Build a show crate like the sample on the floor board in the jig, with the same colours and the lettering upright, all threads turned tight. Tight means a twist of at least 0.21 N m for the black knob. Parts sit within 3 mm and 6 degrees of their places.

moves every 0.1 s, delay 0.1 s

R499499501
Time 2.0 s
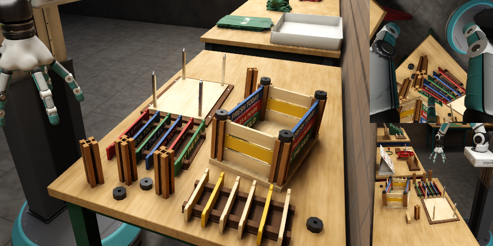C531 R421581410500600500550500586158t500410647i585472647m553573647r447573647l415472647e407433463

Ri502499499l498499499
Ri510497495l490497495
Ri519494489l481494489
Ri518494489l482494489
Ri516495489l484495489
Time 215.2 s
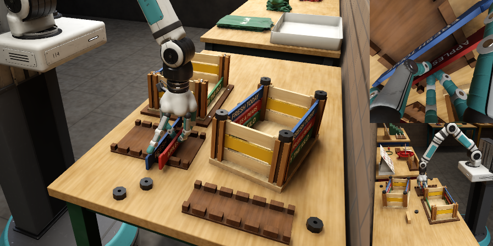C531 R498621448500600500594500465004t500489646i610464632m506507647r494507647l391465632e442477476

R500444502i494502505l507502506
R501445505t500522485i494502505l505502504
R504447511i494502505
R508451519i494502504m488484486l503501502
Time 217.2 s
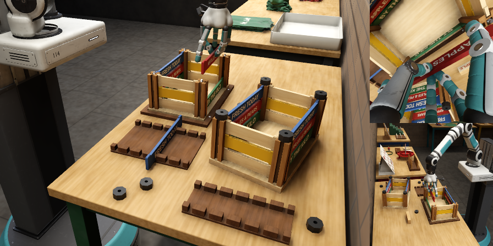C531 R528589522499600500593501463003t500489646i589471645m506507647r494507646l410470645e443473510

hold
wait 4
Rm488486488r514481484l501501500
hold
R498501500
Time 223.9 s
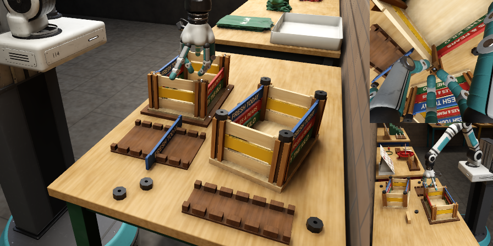C531 R509594488501600500593499464020t500482647i612463629m511515647r489515647l387463629e431464497

R471506454
R473511455500499500500
R474518457
R477526463
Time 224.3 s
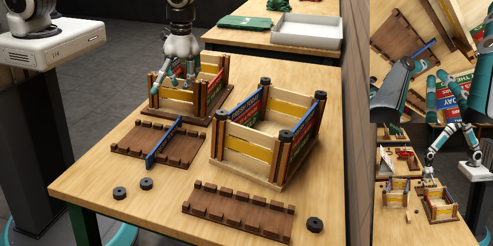C531 R497598468501600501594499465020t500482647i612463629m511515647r489515647l387463629e428464489

R482534472
R488534482
R493526491
R497515497
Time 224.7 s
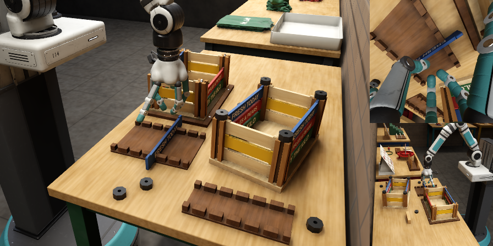C531 R491612457500600501594500465020t500482647i612463629m511515647r489515647l387463629e434469482

R498506500
hold
hold
hold
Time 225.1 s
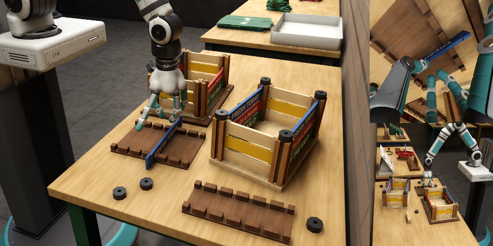C531 R490615457500600500594500465020t500482647i612463629m511515647r489515647l387463629e435470482

hold
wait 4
R498505495
R496512491
R494518487
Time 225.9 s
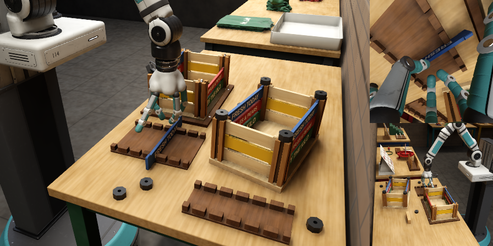C531 R490618455500600500594500465020t500482647i612463629m511515647r489515647l387463629e437472480

R494521486
R496521491
R498518496t500502500m498498500r501498500
R498514499t500506500m497495500r503496500
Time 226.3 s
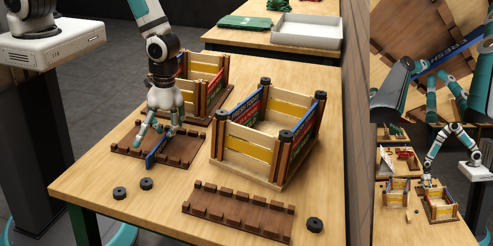C531 R489627451500600500594500465020t500482647i612463629m511515647r490514647l387463629e441477475

R498510500m497495500
R499505500t500506500m496495500r503495500
Rt500506499m496495499r504495499
Rm496495499
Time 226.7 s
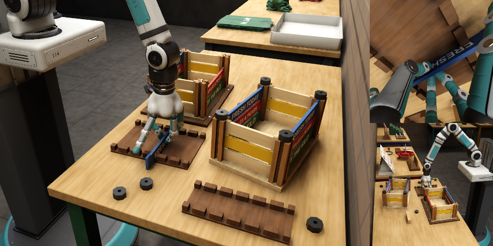C531 R488630451500600500594500465008t500488647i612463629m507510648r492510647l387463629e443479474

Rt500505497m497496497r503496497
R499498500t500513492i496501503m492489492r507490493l502501502
R499490500t500521485i494502505m488484486r511484487l505502505
R499480500t500523483i494502505m487482485r513483486l507502506
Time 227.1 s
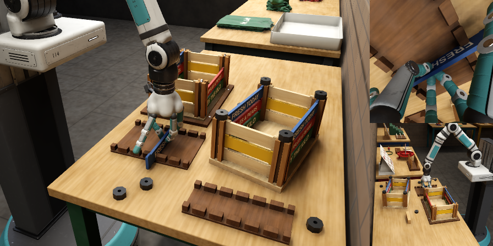C531 R488628451500600500594500465005t500490646i609464632m506509647r493509646l389464631e442478475

R499465501i494502505l507502506
R500453503i494502505l506502505
R503447507t500522485i494502505l506502505
R506448511i494502504
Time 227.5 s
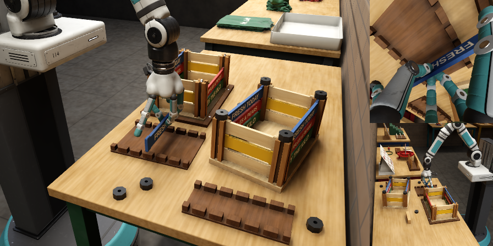C531 R489610453501600500594499465004t500491646i603466637m506509647r494509646l396466637e431468481

R510452518i494502504l504501503
R514456524i494502504
R518464532i494502504
R521472538500501500500
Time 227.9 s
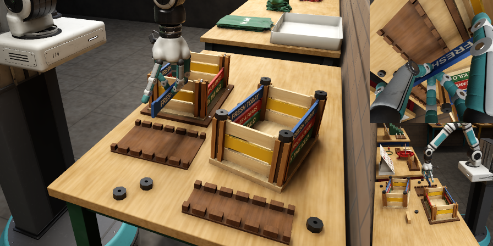C531 R495591464501600500594499465004t500491646i596468642m506509647r494509646l400467640e423461490

R523481542
R525489544
R526495545
R525499545
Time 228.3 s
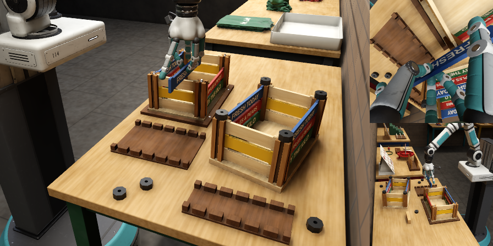C531 R506586483500600499593500464004t500491646i593469644m506509647r494509646l400467640e426462497

R525500545501501500500
R525500546
R525500546
R525501545501500499500
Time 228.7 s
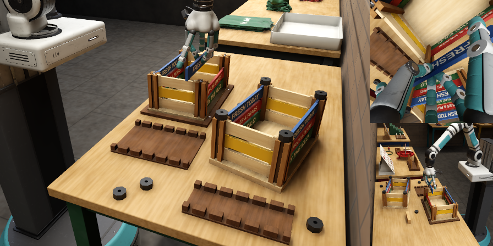C531 R519586506500600499593500463004t500491646i593469644m506508647r494509646l400467640e434466503

R524502543
R522504539
R515506527
R508506515
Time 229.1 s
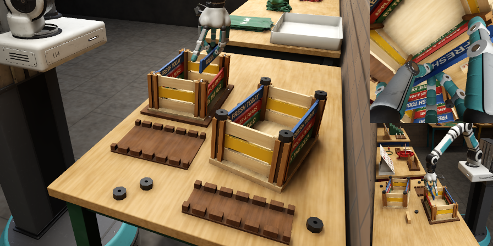C531 R528589520500600500593500463004t500491646i593469644m506509647r494509646l400467640e441472510

R502503506
hold
hold
R499499499
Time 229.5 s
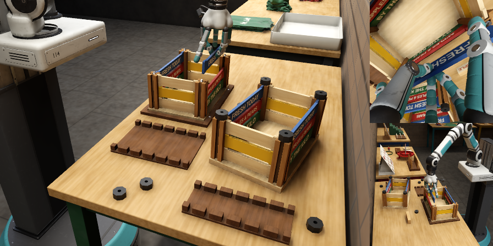C531 R529590522500600500593500463004t500491646i593469644m506509647r494509646l400467640e442473510

Rm489482486r511483487
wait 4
R498504499502500499500
R498510499503500498500
R499510499
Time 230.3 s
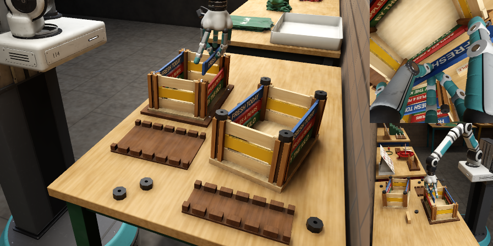C531 R529592522502600502593499463004t500491646i593469644m506508647r494509646l400467640e443473510

R499507500
R498504500
R498503499
R498502499
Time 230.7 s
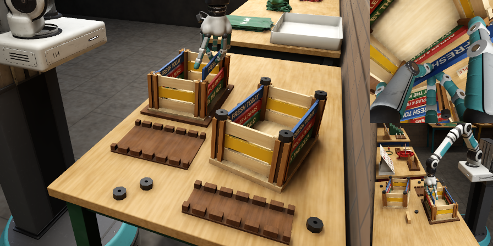C531 R528595522502600503593499463004t500491646i593469644m506508647r494509646l400467640e444474510

R498502499
R499502499
R499503499
R499504500499500500500
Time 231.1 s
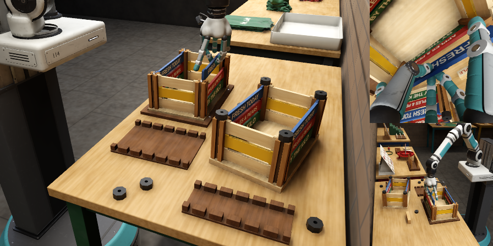C531 R528596522502600503593499463004t500491646i593469644m506508647r494509646l400467640e445474510

R499504501498500501500
hold
R499500499499500500500
hold
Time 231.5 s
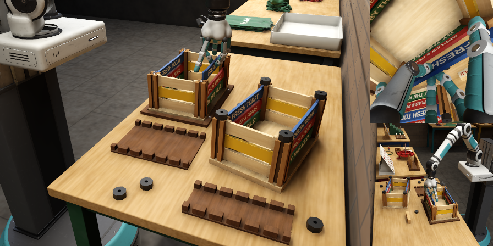C531 R529598522501600500593499463004t500491646i593469644m506508647r494508646l400467640e446475511

hold
R498503500
R498508500
R499513500
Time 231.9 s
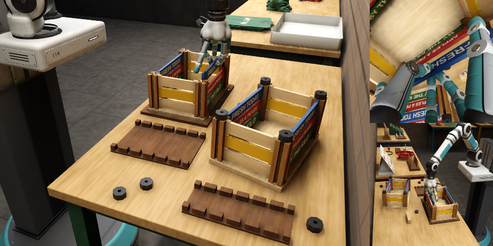C531 R528600522501600500593499463004t500491646i593469644m506508647r494508646l400467640e446476511

R499515499
R499512499
R499506499
hold
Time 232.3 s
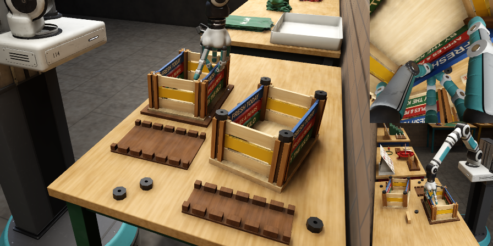C531 R529605522501600500593499463004t500491646i593469644m506508647r494508646l400467640e449478511

hold
R498499500
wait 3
Rt500516489m492485489r509486490l501500500
Rt500495502i498501501m505503502r496504502l504502503
Rt500460509i495502502m526534508r478529508l508503504
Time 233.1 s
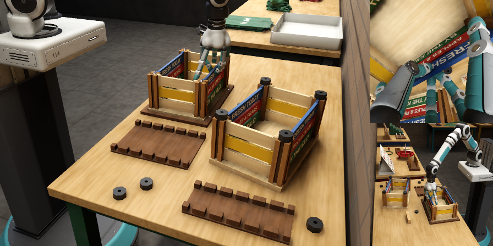C531 R528605522501600500593499463005t500489647i593469644m506509647r493509646l402468641e449478511

Rt500429503i493503502m540554503r462552504l511504505
Rt500429498i494502502m537553501r462554501l511504505
R499499499t500460495m524535495r472539495l506502501
Rt500481494m515522493r483524493
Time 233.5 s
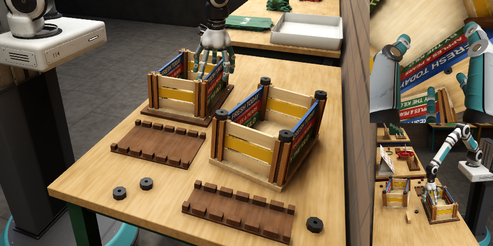C531 R528605522501600500593499463140t500417650i586472646m545561652r456561651l416473649e449478511

Rt500492497
Rt500493497
hold
R499495500
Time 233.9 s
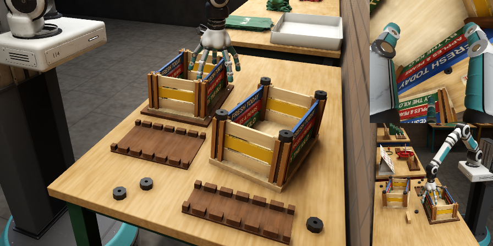C531 R528605522501600500593499463158t500409646i586472647m553572647r447572647l415473647e449478511

R499488500t500501500
R504480497t500506500i496501500m498497500r502497500l504501500
R512474494t500509500i493502500m496494500r504494500l507502500
R524477490500501500500t500511500i491503500m494492500r506492500l510503500
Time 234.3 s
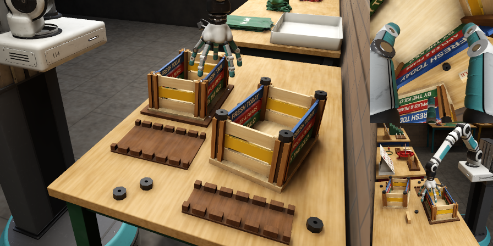C531 R533596521501600500593499463153t500416646i580474647m550568647r450568647l420474647e447477510

R536488486t500511500i490503500m494492500r506492500l510503500
R540504484500501500500t500509501i490503500m494492500r506492500l510503500
R537519485500502500500t500506500i489504500m494491500r506491500l510503500
R528531488t500505500i489504500m493491500r506492500l511504500
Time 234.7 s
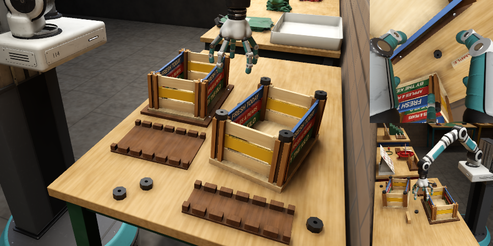C531 R548599515500600500592500461132t500426647i570477647m543560647r456560647l430477647e458488508

R517540492500501500500t500505500i489504500m493491500r506492500l511504500
R509543495t500506500i489503500m493491500r507492500l511504500
R504542497499501499500t500507500i489503500m493491500r507491500l511503500
R502534499t500508500i489504500m493491500r506491500l511503500
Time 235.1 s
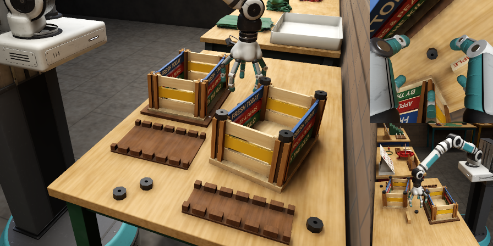C531 R554617513500600500591500460110t500433647i557481647m535549647r464550647l443482647e466502507

R500522500500501499500t500509500i489504500m493491500r506491500l511504500
R499511500t500509500i489504500m493490500r506491500l511504500
R498503499t500509500i489504500m493490500r507490500l511504500
Rt500509500i488504500m493490500r507490500l512504500
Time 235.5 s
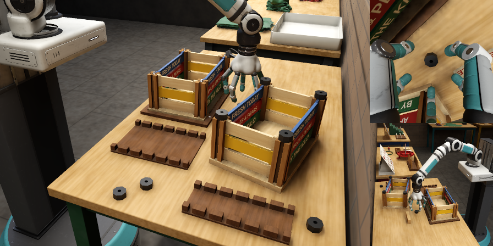C531 R554624513500600500591500459086t500443647i545486647m528538647r471540647l455486647e468506508

Rt500510500i488504500m493490500r508490500l512504500
R499499500t500510500i488504500m493490500r507490500l512504500
Rt500511500i495502500m497495500r505494500l505501500
Rt500511500i495501500m497495500r504495500l505501500
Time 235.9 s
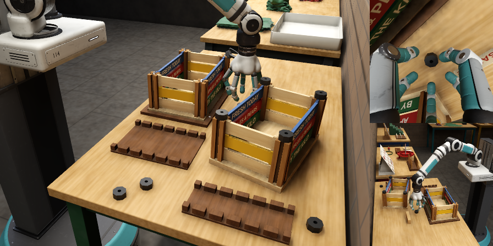C531 R554624513500600500591500459060t500455647i532490647m520528647r479529647l468490647e468506508

Rt500512500r503496500
Rt500503499i497501499m498498499r502497499l502501499
R499498500t500506498i490503496m493491496r507490496l510504496
Rt500502500i499500500m499499500r501499500l501500500
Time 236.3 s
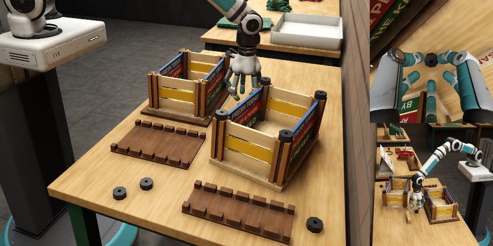C531 R554624513500600500591500459048t500464646i528491646m518524646r482524646l472491646e468506508

Rt500504501
R499500500t500503501
R498507500t500502500
R498514499m501501500r499501500
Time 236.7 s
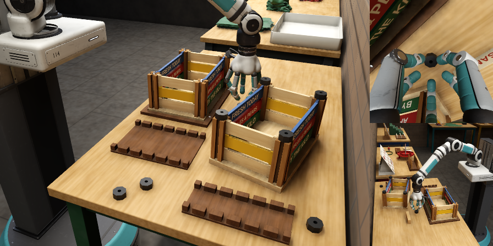C531 R554627513500600500591500459045t500469647i529490647m517524647r482524647l471490647e468506508

R498518499i501500500l499500500
R499517499t500502500i498501500m499498500r501498500l502501500
R499514500t500505500i495502500m497496500r503495500l505502500
R499510500500500500500t500508500
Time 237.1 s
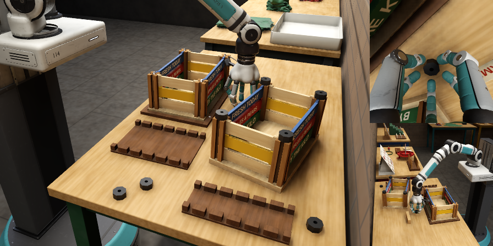C531 R554633513500600500591500459042t500471647i527491647m517523647r483523647l473491647e470511508

Rt500505500i495502500m497495500r504495500l505502500
Rt500505500i495502500m497495500r504495500l505502500
R499498499t500502499i496501498m497496498r503496498l504501498
R499499499t500508496i488504494m493490494r507490494l512504494
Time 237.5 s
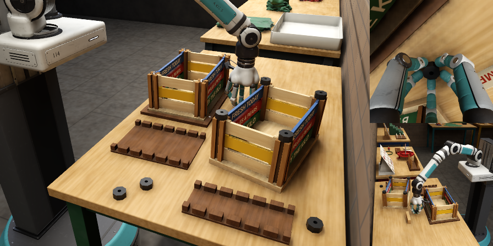C531 R554635513500600500591500459030t500477647i522493647m514519647r487518647l478493647e471512508

R499498499t500512494i485505491m490487491r510487491l515505492
R499489500500497500500
R498478501500493500500t500513494i483505491m490486491r510485491l516506491
R496464503500488500500i483505491m489485491r510485490l516505491
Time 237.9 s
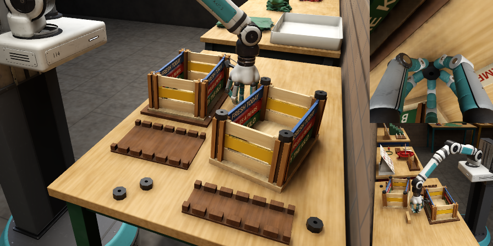C531 R554630513500600500593500463027t500478646i520494645m513517645r488517646l480494645e470509508

R493452505500485500500
R489447509500483500500i484505491m490486491
R485450515500482500500r510485491
R479455522500483500500
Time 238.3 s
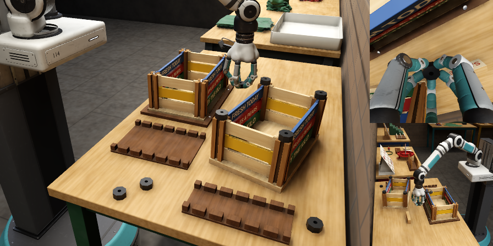C531 R550609517501600500599499488026t500478646i520494645m512517646r488517646l480493645e462494510

R474461527500483501500i485505492m491487492r509486492l515505492
R469469531500482501500
R466478535500482501500t500512494m492487492l514505492
R464486538500483500500
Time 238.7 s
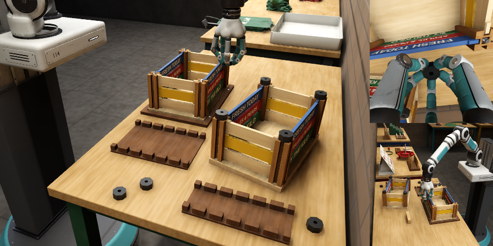C531 R535595533500600499598500518026t500478646i520494645m512517646r488517646l480493645e450481515

R463492539500483500500i486504493r508487492l514505493
R462496540500482501500
R462498540501482501500
R463499539501483500500
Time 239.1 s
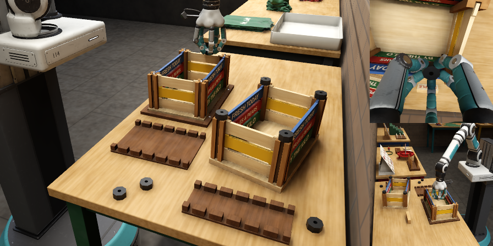C531 R519594551500600500590500544027t500478646i520494645m513517646r488517646l480493645e441473521

R463499538500483500500
R464499538500483501500
R466499535501485501500
R475499525501489500500
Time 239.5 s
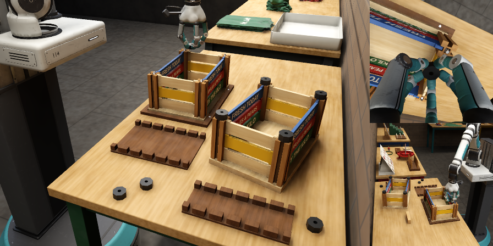C531 R505594565500600500578500562027t500478646i520494645m513517646r488517646l480493645e433470527

R484499515500491500500
R492499507500480500500t500511494m493488493r507487492l513505493
R497499502500465501500
R499499499500458501500
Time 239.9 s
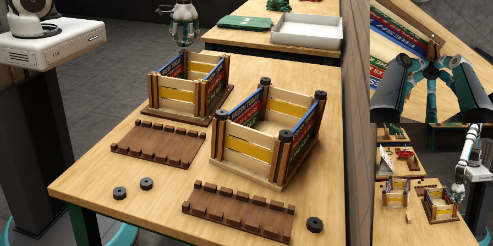C531 R501594570500600499554500584027t500478646i520493645m513517646r488517646l480493645e431469529

R500499499501458500500
R499499499501458500500
R499499499500457500500t500512494i486505492m492487492r508486492l514505492
R499499499500457500500
